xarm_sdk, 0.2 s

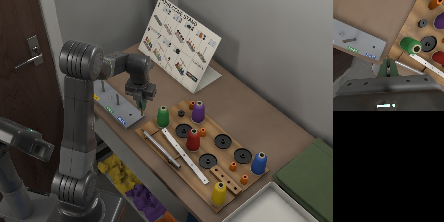R 507 -78 126, 0 -1 -100, -3 -100 1, 8. Base. Camera -595 -490 1469, 63 18 -76, 28 -96 1
arm.set_servo_cartesian([506.8, -77.8, 126.1, 179.6, 0.0, -1.7])
arm.set_gripper_position(63)
base.move(0.0, 0.0, 0.0)

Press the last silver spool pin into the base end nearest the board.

arm.set_servo_cartesian([527.7, -34.5, 117.3, 180.2, 0.0, 4.1])
arm.set_gripper_position(4)
base.move(-0.2, 0.1, 0.0)
